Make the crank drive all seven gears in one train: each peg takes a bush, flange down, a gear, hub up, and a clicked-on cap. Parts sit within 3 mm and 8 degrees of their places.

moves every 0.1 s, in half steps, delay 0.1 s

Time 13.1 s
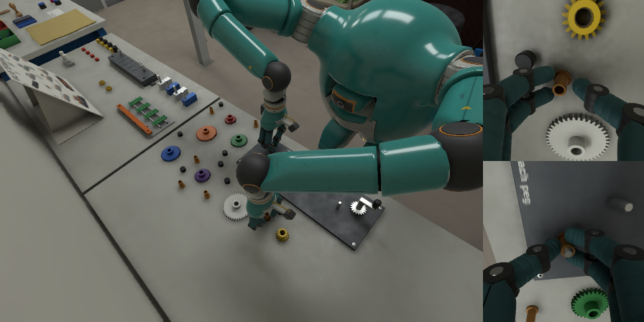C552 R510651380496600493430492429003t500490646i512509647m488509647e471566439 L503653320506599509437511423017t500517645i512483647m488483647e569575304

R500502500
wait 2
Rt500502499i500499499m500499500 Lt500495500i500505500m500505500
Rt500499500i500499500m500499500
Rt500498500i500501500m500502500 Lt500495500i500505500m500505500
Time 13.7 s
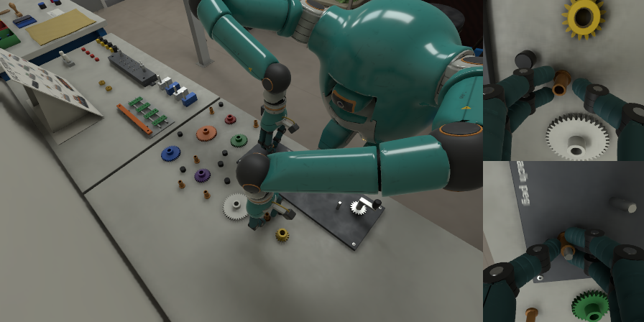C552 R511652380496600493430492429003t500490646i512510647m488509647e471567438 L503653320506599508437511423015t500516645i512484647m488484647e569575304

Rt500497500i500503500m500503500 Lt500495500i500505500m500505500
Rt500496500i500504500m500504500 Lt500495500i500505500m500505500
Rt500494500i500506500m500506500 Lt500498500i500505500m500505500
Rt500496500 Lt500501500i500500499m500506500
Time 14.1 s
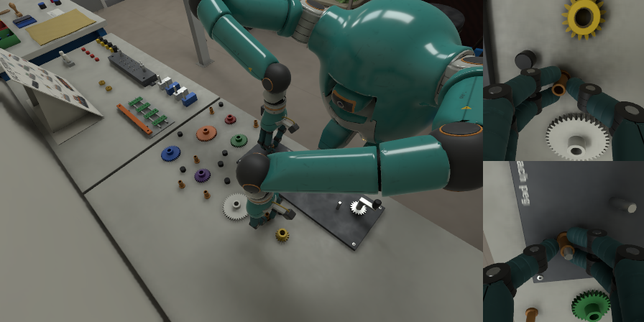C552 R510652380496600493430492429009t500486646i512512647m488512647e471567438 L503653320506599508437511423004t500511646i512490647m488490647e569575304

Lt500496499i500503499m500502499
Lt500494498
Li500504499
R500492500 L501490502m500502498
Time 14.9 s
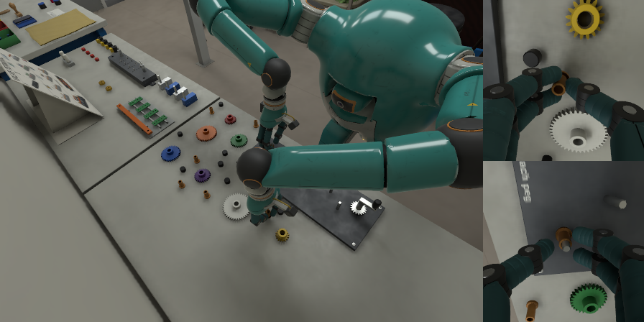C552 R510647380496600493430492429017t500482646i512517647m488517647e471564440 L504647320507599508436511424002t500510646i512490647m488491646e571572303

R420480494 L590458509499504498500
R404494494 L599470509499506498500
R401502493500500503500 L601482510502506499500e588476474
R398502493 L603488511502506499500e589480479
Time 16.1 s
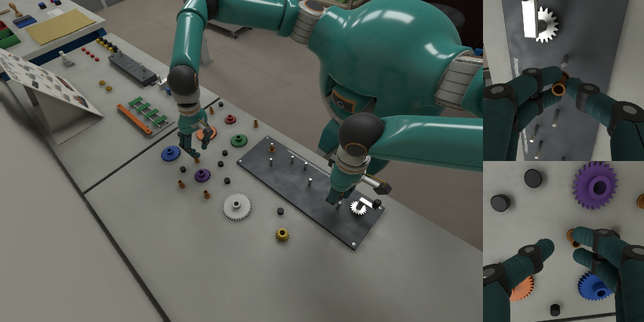C552 R451646377494600493430491429017t500482646i512517647m488517647e467573452 L548638326507599507430510429002t500510646i512490647m488491646e610562292

R493508498
hold
R500500500
hold
R500510500 L505506496496500498500
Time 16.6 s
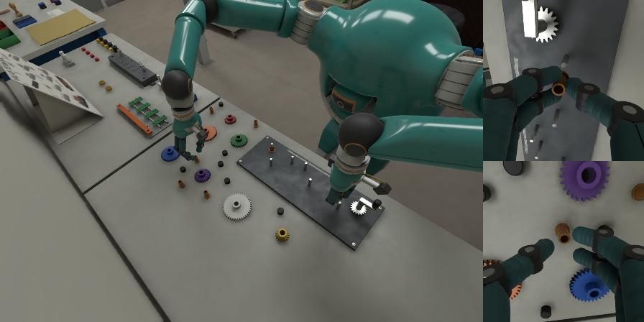C552 R448648376493600493430490429017t500482646i512517647m488517647e466574452 L548638326507599508430510429002t500510646i512490647m488491646e609562292

R500530500 L509516492492500496500
R501538502 L509520492492500496500
R501528502 L505516496
R500512500 L500512500
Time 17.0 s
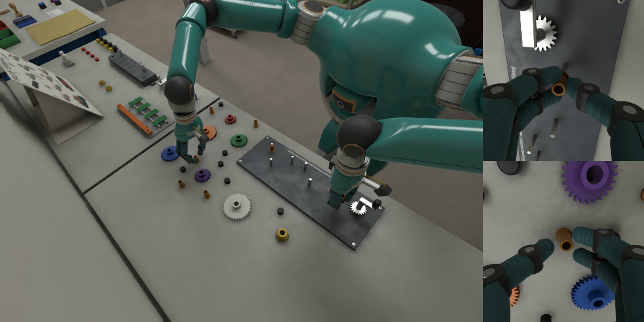C552 R448654376493600493430490429017t500482646i512517647m488517647e466577451 L549641324509600503430509429002t500510646i512490647m488491646e608563292

L500512500
L500514500
L500520500
L500526500
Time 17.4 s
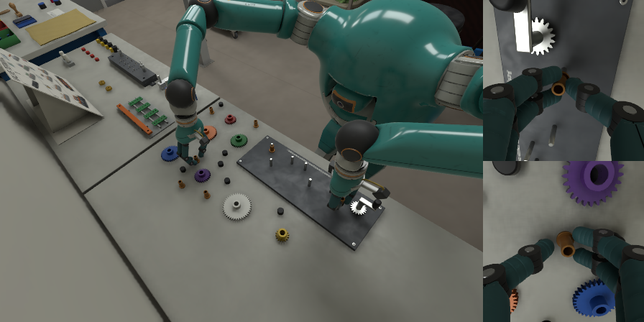C552 R448654376493600493430490429017t500482646i512517647m488517647e466577451 L549643324509600503430508429002t500510646i512490647m488491646e608564292

L500528500
L500526500
L501520502
L501512502
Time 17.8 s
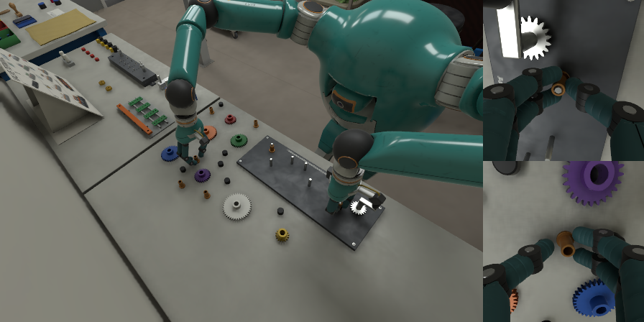C552 R448654376493600493430490429017t500482646i512517647m488517647e466577451 L549649324509600503430509429002t500510646i512491647m488491646e606566291

hold
hold
hold
Rt500506500i500494500m500494500 Lt500497499i500502499m500502500
Lt500502499i500498499m500498500
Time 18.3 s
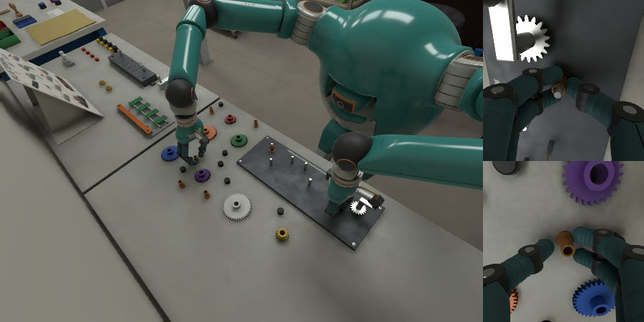C552 R448654376493600493430490429017t500483646i512517647m488517647e465577451 L549651324509600503430508429001t500510646i512491647m488491646e606567291

Rt500506500i500494500m500494500 Lt500506500i500494500m500494501
Rt500506499i500494499m500494499 Lt500507500i500493500m500492501
Rt500506499i500494499m500494499 Lt500506500i500494500m500493500
Rt500501500i500499500m500494500 L499500498t500503500i500497500m500497500
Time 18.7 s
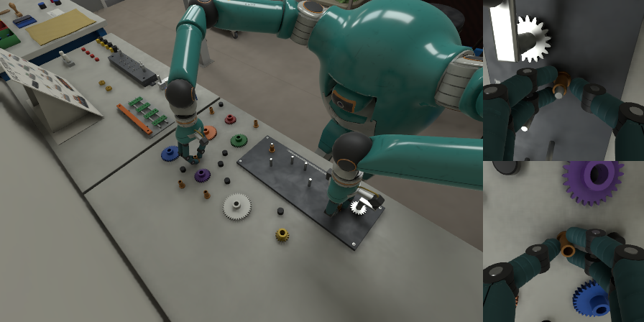C552 R448654376493600493430490429003t500489646i512510647m488509647e465577451 L549651324509600503430508429013t500516646i512485647m488485647e606567291

Rt500504498i500497498m500498499
Ri500496498
R500492500m500500499 L500490500
R503474500 L500474500
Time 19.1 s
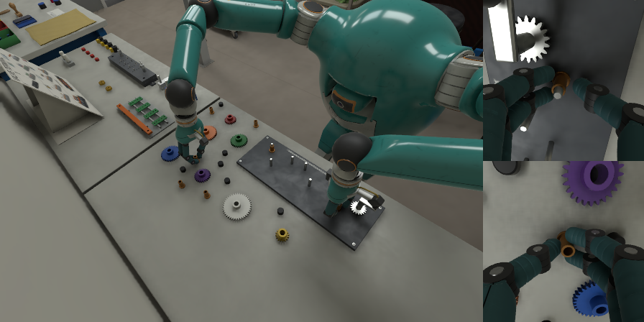C552 R448654376493600493430490429002t500490646i512510647m488508647e465577451 L549651324509600503430509429017t500518646i512484647m488484647e606567291

R522456498e507472505 L503450497498500501500e519476508
R552446491 L506422495498500504500e535466510
R579448486 L517408489498500507500
R594460485 L535412479498500507500
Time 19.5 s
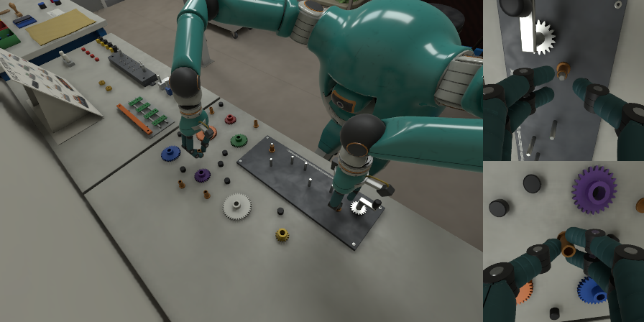C552 R459643375493599492430490429002t500490646i512510647m488509647e467570452 L551635323506600502430505429017t500518646i512484647m488484647e614561292

R601472484 L552426465498500507500
R605480483 L567446455498500507500
R607486482500500500500e515472464 L565474459498500504500
R607492482 L545498470500500503500
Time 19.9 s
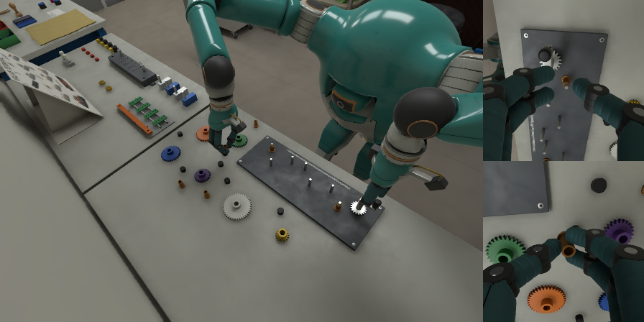C552 R478639371493599492430489429002t500490646i512510647m488509647e469567448 L563623316501600501430501429017t500518646i512484647m488484647e630562293

R604496484 L527508483
R601502484502500499500
R587504486 L502502499
R560508492
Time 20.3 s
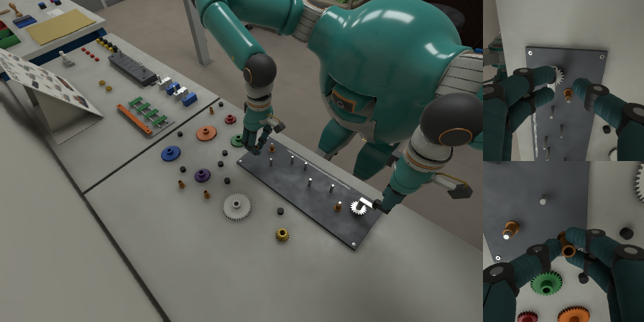C552 R501638367492599493430489429002t500490646i512510647m488509647e473562438 L568624313500600501430500429017t500518646i512484647m488484647e639566293

R533508496
R513504497
hold
hold
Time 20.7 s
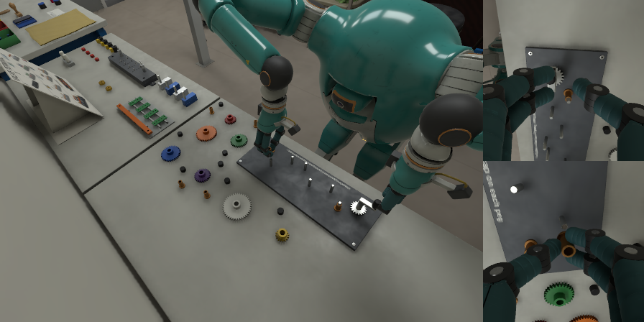C552 R507639366493599493430490429002t500490646i512510647m488509647e475561432 L568624313500600500430501429017t500518646i512484647m488484647e639566293

hold
R505510493m500498499
R510518490e508500481
R506516492e504502486
R502512499e501504494
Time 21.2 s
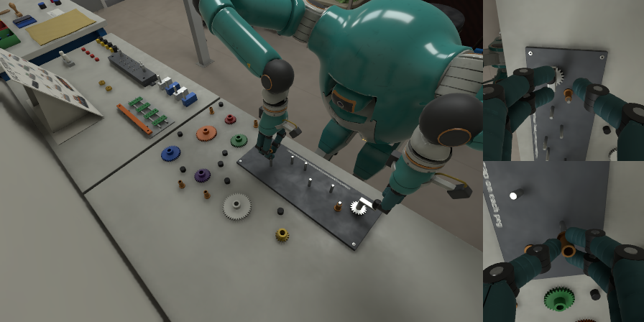C552 R509641365493599493430490429002t500490646i512510647m488509646e475562430 L568624313500600500430501429017t500518646i512484647m488484647e639566293

R500512500
R500512500
R500518500
R500524500
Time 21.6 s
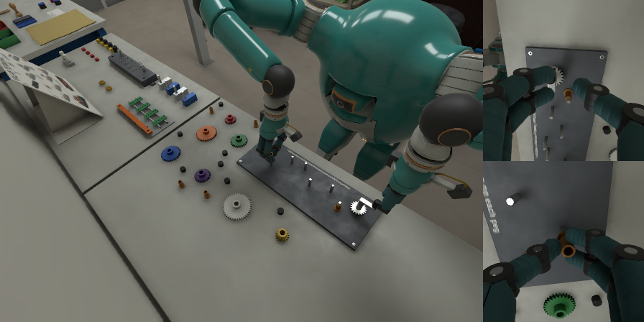C552 R509644365493599493430490429002t500490646i512510647m488509646e475563429 L568624313500600500430500429017t500518646i512484647m488484647e639566293

R500526500
R500528500
R500524500
R500516500
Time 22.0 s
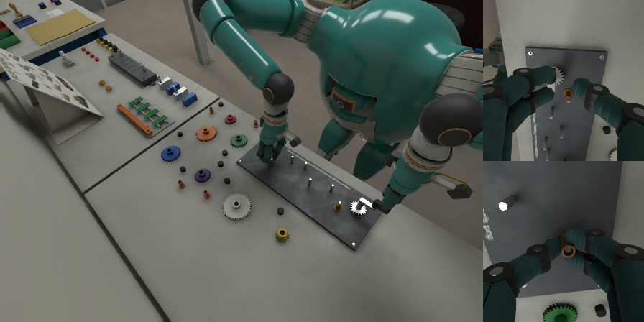C552 R509650365493599493430490429002t500490646i512510647m488509646e475566427 L568624313500600500430500429017t500518646i512484647m488484647e639566293

R500508500
hold
hold
hold
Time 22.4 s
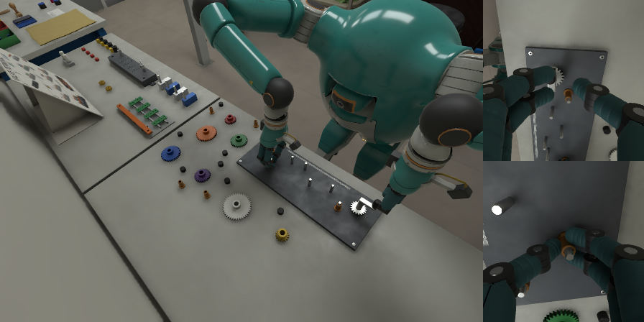C552 R509652365493599493430490429002t500490646i512510647m488509646e474567427 L568624313500600500430500429017t500518646i512484647m488484647e639566293

Rt500502499i500498499m500499499
Rt500499500i500499500m500499500
Rt500498500i500502500m500502500
Rt500497500i500503500m500503500
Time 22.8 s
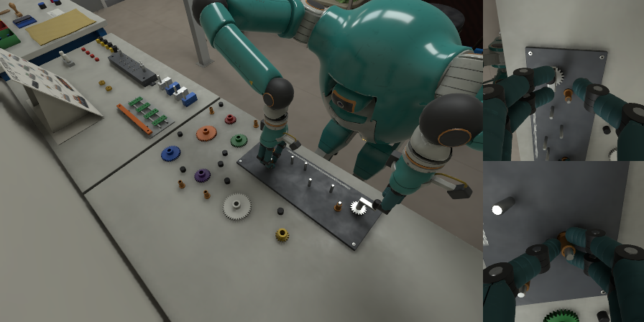C552 R509652365493599493430490429004t500489646i512510647m488509646e474567427 L568624313500600500430501429017t500518646i512484647m488484647e639566293

Rt500496500i500504500m500504500
Rt500494500i500506500m500507500
Ri500504500m500505500
hold
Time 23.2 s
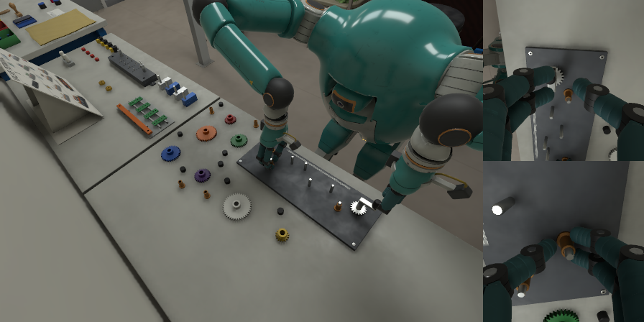C552 R509652365493599493430490429014t500484646i512515647m488514646e474567427 L568624313500600500430501429017t500518646i512484647m488484647e639566293

hold
hold
R500492500
R500478500
R500460500
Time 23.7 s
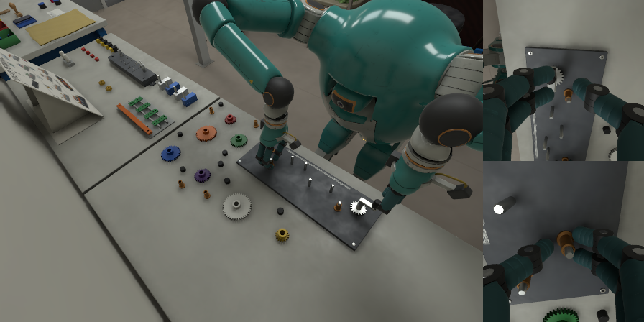C552 R509650365493599493430490429017t500482646i512517647m488516646e474567427 L568624313500600500430501429017t500518646i512484647m488484647e639566293

R500446500e509468514
R500444500
R500454500
R500470500
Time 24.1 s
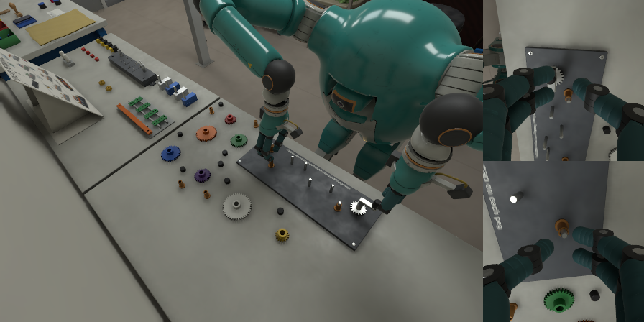C552 R509638365493599492430490429017t500482646i512517647m488516646e476560430 L568624313500600500430500429017t500518646i512484647m488484647e639566293

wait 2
R500500500
hold
B500497500
B499491500
